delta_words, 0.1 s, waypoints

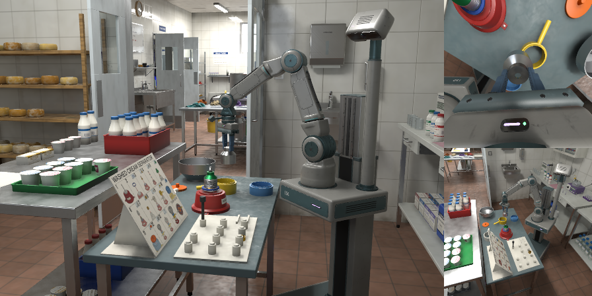R 29 372 2031, 0 100 1, -55 0 83, 43. Base. Camera 609, 0 18 98, 100 0 0

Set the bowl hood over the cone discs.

R left 29 up 29 near 70 ccw 1 close 10 B501500500
